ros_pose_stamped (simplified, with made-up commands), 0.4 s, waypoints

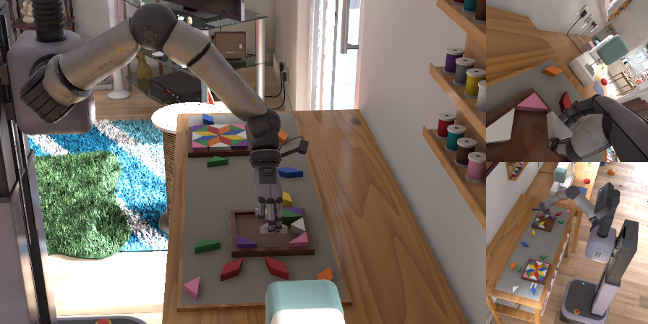R 523 -335 64, 0 0 -100, 1 -100 0, 25, tips 13 19 105, 20 57 106, 6 57 105, -8 34 52. Base. Camera 407 -1634 839, 4 90 -44, 100 -5 -1
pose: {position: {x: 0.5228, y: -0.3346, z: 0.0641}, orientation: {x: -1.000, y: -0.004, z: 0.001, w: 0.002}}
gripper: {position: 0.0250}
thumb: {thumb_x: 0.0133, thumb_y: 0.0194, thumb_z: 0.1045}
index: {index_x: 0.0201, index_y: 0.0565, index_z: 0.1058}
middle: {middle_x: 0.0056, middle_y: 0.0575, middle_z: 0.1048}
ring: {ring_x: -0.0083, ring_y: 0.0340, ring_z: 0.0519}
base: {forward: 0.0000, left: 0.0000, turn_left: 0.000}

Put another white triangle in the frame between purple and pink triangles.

pose: {position: {x: 0.5192, y: -0.3476, z: 0.0570}, orientation: {x: -1.000, y: -0.003, z: 0.001, w: 0.000}}
gripper: {position: 0.0103}
thumb: {thumb_x: 0.0136, thumb_y: 0.0236, thumb_z: 0.1037}
index: {index_x: 0.0202, index_y: 0.0537, index_z: 0.1047}
middle: {middle_x: 0.0054, middle_y: 0.0571, middle_z: 0.1051}
ring: {ring_x: -0.0083, ring_y: 0.0341, ring_z: 0.0518}
base: {forward: 0.0000, left: -0.0001, turn_left: 0.000}
